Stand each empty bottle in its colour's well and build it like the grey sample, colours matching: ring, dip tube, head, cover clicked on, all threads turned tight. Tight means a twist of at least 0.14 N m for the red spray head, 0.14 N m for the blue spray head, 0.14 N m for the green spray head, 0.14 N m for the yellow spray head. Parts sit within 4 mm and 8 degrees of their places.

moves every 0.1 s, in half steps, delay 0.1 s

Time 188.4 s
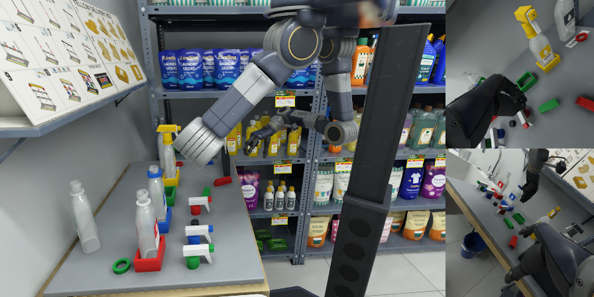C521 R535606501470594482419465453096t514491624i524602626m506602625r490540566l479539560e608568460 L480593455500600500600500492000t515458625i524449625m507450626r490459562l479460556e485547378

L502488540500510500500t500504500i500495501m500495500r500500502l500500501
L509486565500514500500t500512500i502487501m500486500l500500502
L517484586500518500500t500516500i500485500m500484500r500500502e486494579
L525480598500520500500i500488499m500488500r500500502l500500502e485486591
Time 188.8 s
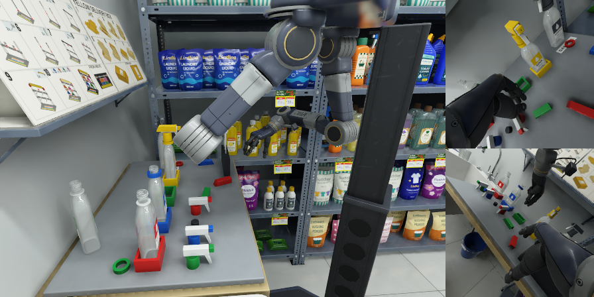C521 R535605501470594483419465453096t514491624i524602626m506602625r490540566l479539560e608568460 L481591466500600500599500484009t515465625i525441626m507441625r490459563l478460557e483547385

L531474600502522501500r500500502e488482595
L533470599502522501500e493478593
L534466597502522501500r500501501l500501501e497472592
L537464596502522501500e503468589
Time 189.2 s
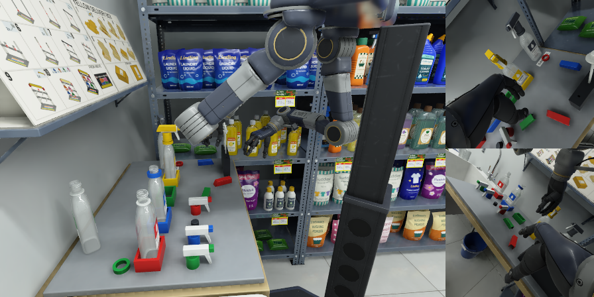C521 R535606501470594482419465453096t514491624i524602626m506602625r490540566l479539560e608568460 L488585488500600500595500468027t515474625i524432625m507432625r490459565l478460559e481544406

L537464596502522501500e509466586
L535464596500522500500l501500500e515462582
L536466594500520500500e519462578
L533470586503518499500e521466568
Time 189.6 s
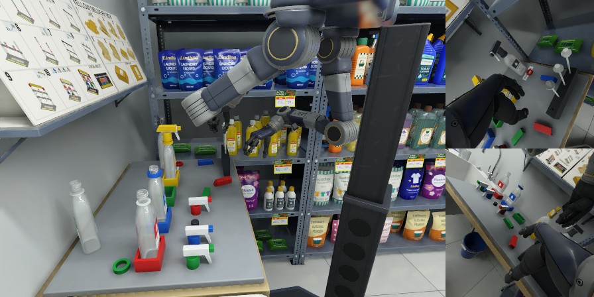C521 R535605501470594482419465453096t514491624i524602626m506602625r490540566l479539560e608568460 L495577510500600499588500453028t515475625i524432625m507432625r490460566l479461560e483536426

L529478574503516499500e522472555
L521492553502514501500
L514506534502510501500
L505508513
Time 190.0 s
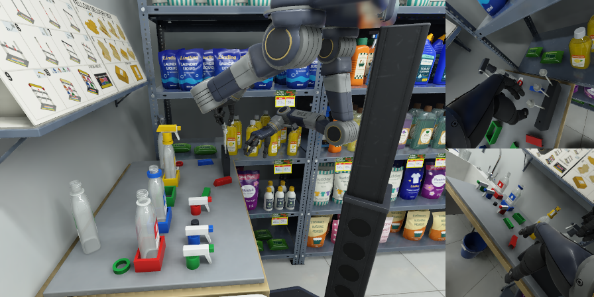C521 R536606502470594482419465453096t514491624i524602626m506602625r490540566l479539560e608568460 L501575525500600499582500443028t515475625i524432625m507432625r490460566l479461560e488530438

L502502501
hold
hold
hold
L499498497
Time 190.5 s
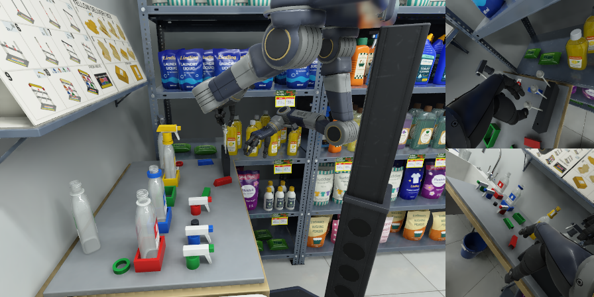C521 R535606501470594482419465453096t514491624i524602626m506602625r490540566l479539560e608568460 L501575526500600500581500442028t515475625i524432625m507432625r490460566l479461560e489530440

L498498495
hold
hold
L502500496
hold
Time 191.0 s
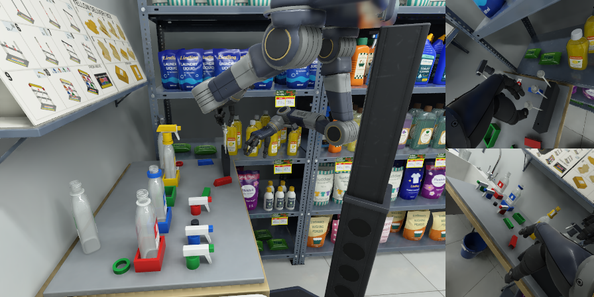C521 R535606501470594482419465453096t514491624i524602626m506602625r490540566l479539560e608568460 L501575526500600500582500442028t515475625i524432625m507432625r490460566l479461560e488530439

L502502496t500495500i500503500m500505500
L502512496t500494500i500504500
L501524498500502500500t500494500i500504500m500506500
L501526498t500495500i500504500m500506500
L502518496t500495500i500504500m500506500
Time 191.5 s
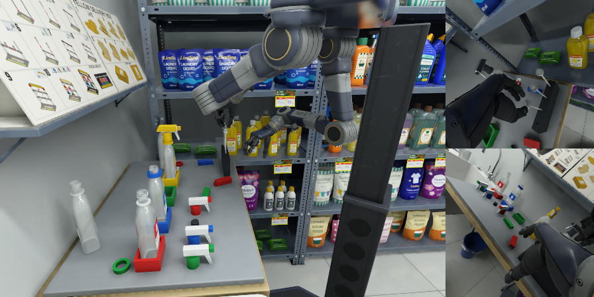C521 R535606501470594482419465453096t514491624i524602626m506602625r490540566l479539560e608568460 L501578526500600500581500442018t515469625i524436625m507437626r490460566l479461560e489531439

L502510496t500495500i500504500m500506500
L501504498t500495500i500504500m500506500
L501502498t500499500i500504500m500506500
Li500505500m500500499
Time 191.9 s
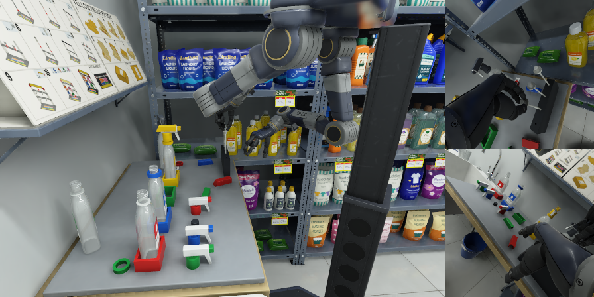C521 R535606501470594482419465453096t514491624i524602626m506602625r490540566l479539560e608568460 L501581526500600500581500441007t515465625i524440625m507444626r490460566l479461560e489532438

Li500505500m500499499
Li500505500
Lt500494498i499500499m499504499
Lt501488496i498502498m499506498r500499498l500500498
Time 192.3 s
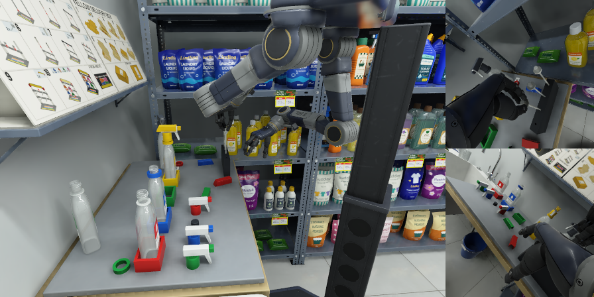C521 R535606501470594482419465453096t514491624i524602626m506602625r490540566l479539560e608568460 L501581526500600500581500441006t515466625i525445626m507445625r490460566l479461560e489532438

L502496496t501489497m500505499r500500497
L502474496t501492498m500503499r500500497l501500497
L501446498t500494498r500500497e490474509
L501420498r500500497l500500498e486462513
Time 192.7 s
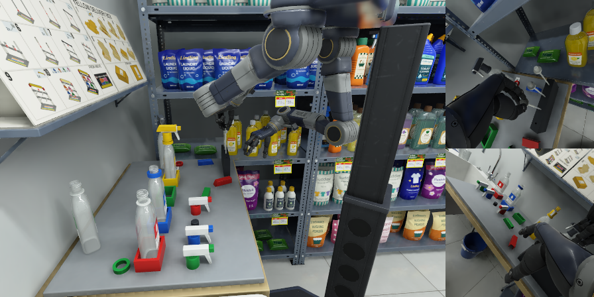C521 R535606501470594482419465453096t514491624i524602626m506602625r490540566l479539560e608568460 L501579526500600500581500441004t516463624i524443625m506447625r490460563l479461557e489532438

L500406496t500494498l500500498e486458513
L497402486500502500500i500503499m500502499r500499498l500499498e482460505
L488406471500506500500e473466491
L473432442500512500500e457486458
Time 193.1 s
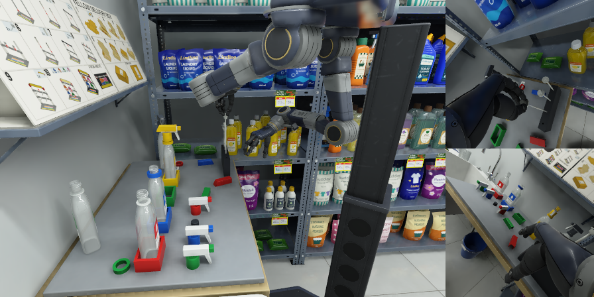C521 R535606502470594482419465453096t514491624i524602626m506602625r490540566l479539560e608568460 L501560525500600500581500441004t515464624i524443625m506447625r490460560l479460555e486523440

L458458415500516500500m500503499e445504424
L451470401500516500500t500493498i499504499r499499499e446512407
L450472398500518500500l500499499e454512400
L451474401500518500500m500504498e464510397
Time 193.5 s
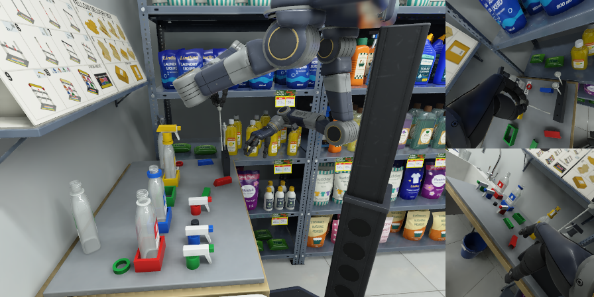C521 R535606501470594482419465453096t514491624i524602626m506602625r490540566l479539560e608568460 L493549509500600501574501433004t515464624i524443625m506446625r490459560l479460554e475523426

L452474403497518501500r500499499e470508393
L454474404497518501500e480508394
L454474404500518500500e491510389
L452472405500516500500e499508391
